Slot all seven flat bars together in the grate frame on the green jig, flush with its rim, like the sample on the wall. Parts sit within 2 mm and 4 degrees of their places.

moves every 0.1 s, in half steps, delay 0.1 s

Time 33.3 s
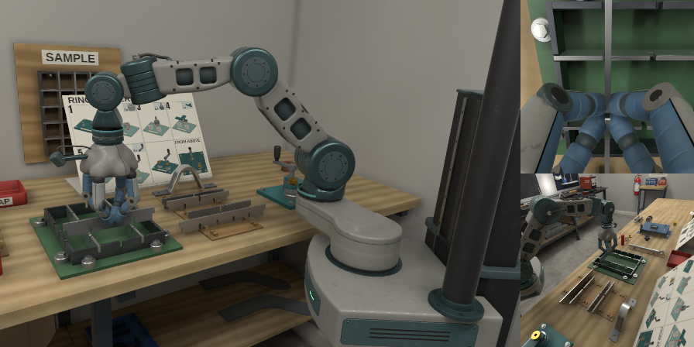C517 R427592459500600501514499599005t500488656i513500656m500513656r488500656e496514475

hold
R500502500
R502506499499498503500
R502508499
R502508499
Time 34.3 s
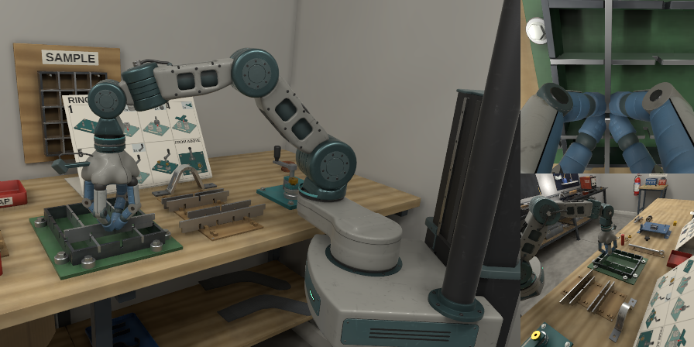C517 R428596459499600501513500599005t500488656i513500656m500512656r488500656e497515475

R501510502
R500510500
R502510499
R502510499
R500510500
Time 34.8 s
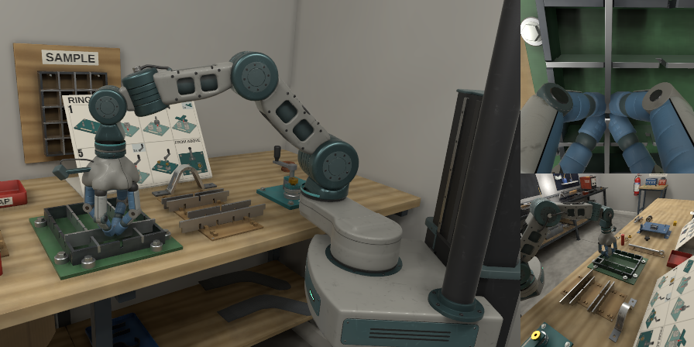C517 R428599459499600501513500599005t500488656i513500656m500512656r488500656e496516476

R500510500
R500510500
R500508500
hold
hold
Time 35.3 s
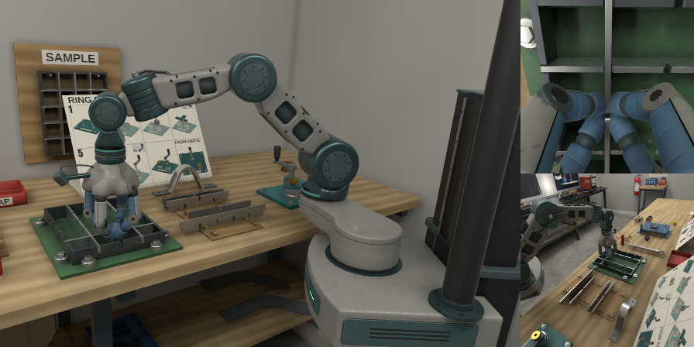C517 R428602459499600501513500599005t500488656i513500656m500512656r488500656e496517475

Rt500510494i482500490m501483490r517500490
Rt500500499i499500500m500501500r499500500
R500498500t500498500i502500500m500502500r498500500
R500496500t500497500i504500500m500503500r497500500
R500482500
R504466503
R519458517i500500499r499500499
R538464536t500498500i501500500m500501500r499500500
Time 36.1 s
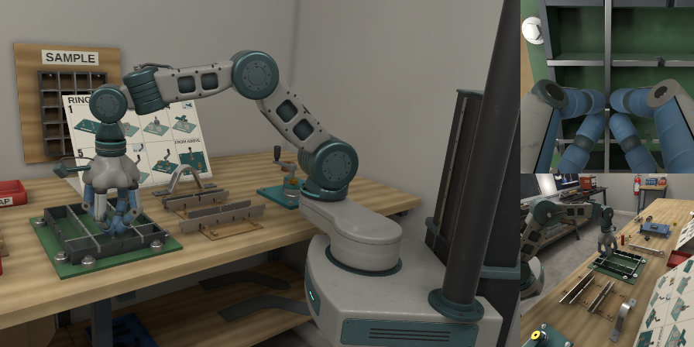C517 R428598459499600501513500599013t500484656i517500657m500516656r484500656e497516476

R559476552t500497501m500502501r498500501
R572490563i502500501m500503501r498500501
R578498569499500498500t500498501i502500501r498500501
R577500572r498500501
R579500571
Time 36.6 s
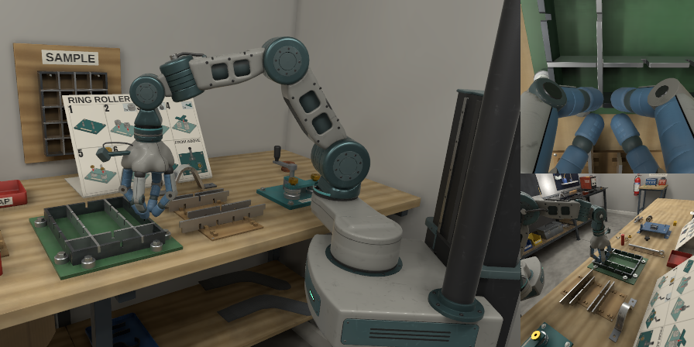C517 R445593475499600500513500599018t500481657i519500657m500519657r482500657e513508484

R578500569
R579500571
R576500570
R575500568501502497500e566492520
R574500566
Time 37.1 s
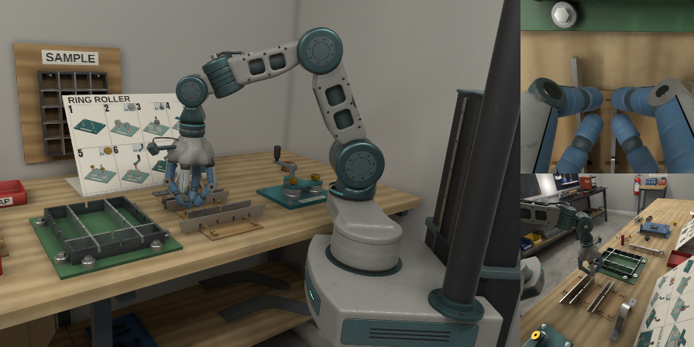C517 R466593494499600500513500599019t500481657i519500657m500519657r481500657e532502492

R564502558
R552504549499500498500
R539506538
R529506527
R514504513
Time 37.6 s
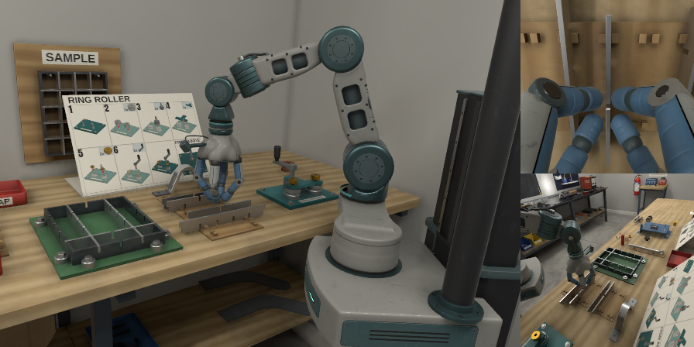C517 R480594507500600500514500599019t500481657i519500657m500519657r481500657e545501495

R505502504
R500500500
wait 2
R500514500
R500526500
R500530500
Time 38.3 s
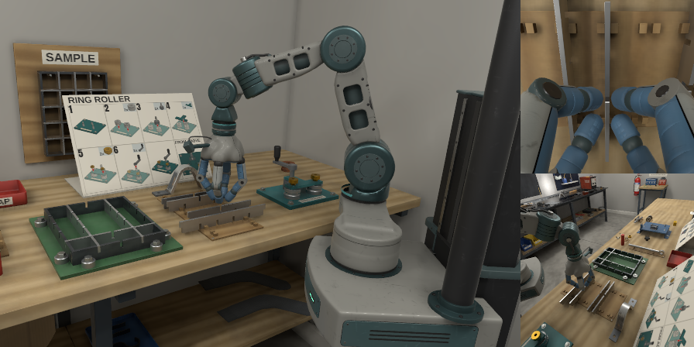C517 R481595508500600500514500599019t500481657i519500657m500519657r481500657e546501495

R500526500
R500520500
R500514500t500505500i495500500m500496500r505500500
hold
Ri495500500m500496500r505500500
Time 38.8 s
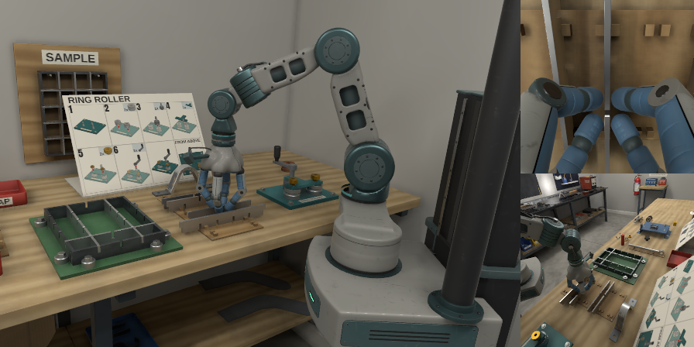C517 R481602508500600500514500599018t500482657i519500657m500519657r481500657e543502496

Rt500503500m500496500r505500500
Rt500501499i498500499m500499499r502500499
Rt500510495i485500492m500486493r515500492
Rt500518489i472500482m500474483r527500482
Rt500523485i465500474m500466475r534500474
R500496500m500468476r533500475
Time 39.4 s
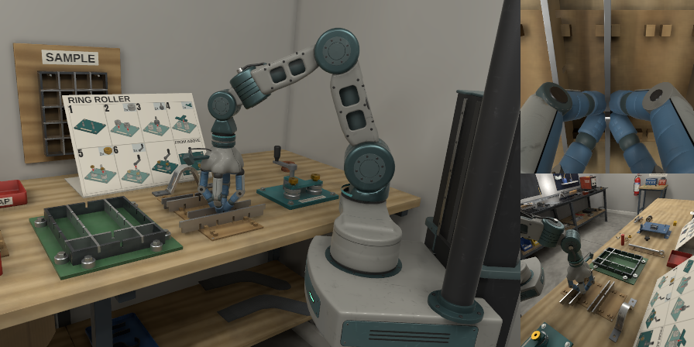C517 R481602508500600500514500599007t500487656i514500657m500514656r487500657e543502496

R500480500t500520487i467500476m500469477r532500476
R497462499
R488442491
R471434482
R444454465
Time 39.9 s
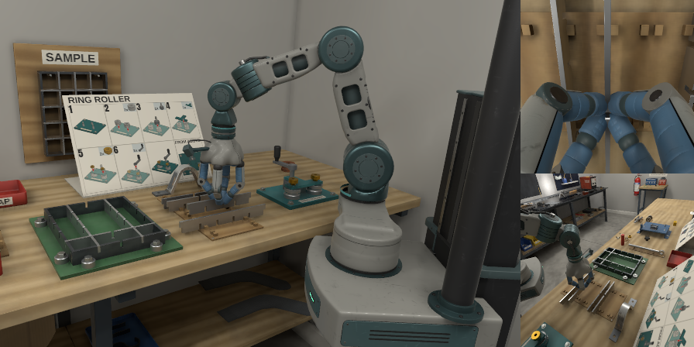C517 R480595507500600500514500599005t500488656i513500656m500513656r488500656e545500495

R419484449
R404500439502500499500
R403500437e413526484
R406498438
R408500439
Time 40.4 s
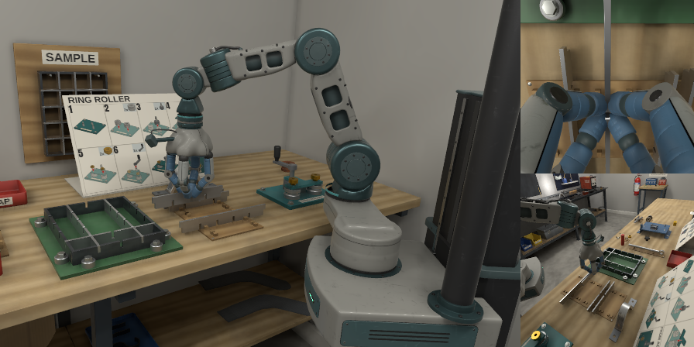C517 R460589494501600501514499599005t500488656i513500656m500513656r488500656e529503492

R404502439
R404500439
R409498441
R413500443501500502500
R425504452
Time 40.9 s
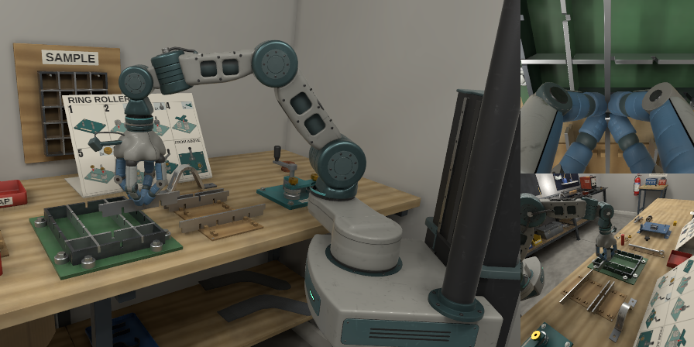C517 R435589478501600501514499599005t500488656i513500656m500513656r488500656e505511485

R440508463e442534475
R460512474
R475514484
R488508491
R496502497
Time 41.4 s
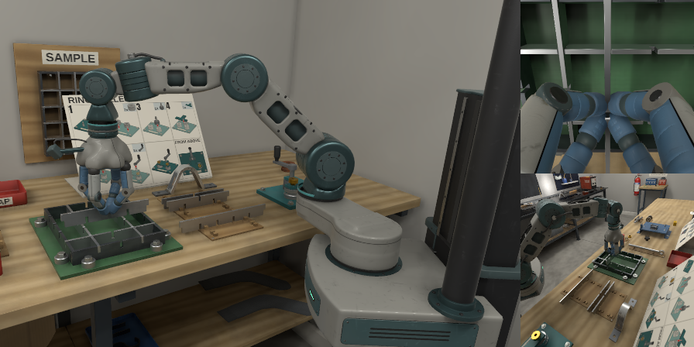C517 R421592469501600501514499599005t500488656i513500656m500513656r488500656e492518479

hold
hold
hold
R500500500
R500506500
R500510500
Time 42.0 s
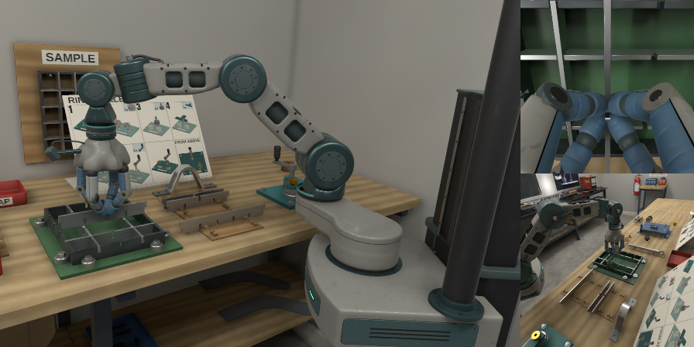C517 R421592469500600501514499599005t500488656i513500656m500513656r488500656e491518478

R500510500
R501508502
R501510502
R502510499
R500510500
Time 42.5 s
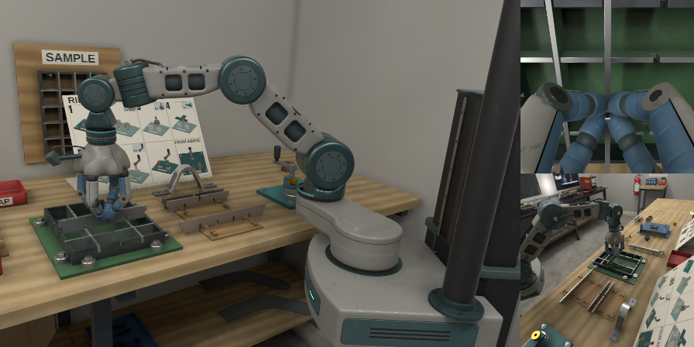C517 R421595469500600501514499599005t500488656i513500656m500513656r488500656e491519479

R500510500
R500510500
R500508500
R500508500
R502510499
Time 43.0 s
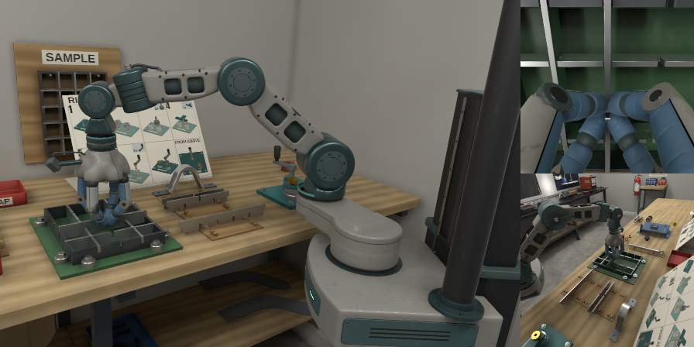C517 R420598469500600501514499599005t500488656i513500656m500513656r488500656e491520479

R500512500
R500510500
R500510500
R500508500
hold
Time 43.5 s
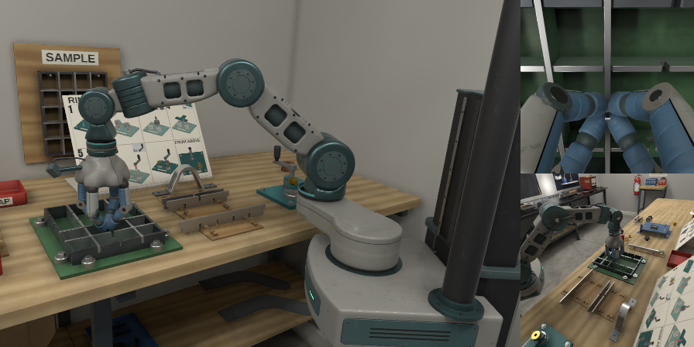C517 R420601469500600501514499599005t500488656i513500656m500513656r488500656e490521478

hold
Rt500510495i482500489m501483490r517500490
Rt500499500i501500500m500501500r499500500
R500500500t500498500i502500500m500502500r498500500
R500496500t500498500i502500500m500502500r498500500
R500484500
R502468503
R514458522t500500499i500500499m500500499r500500499
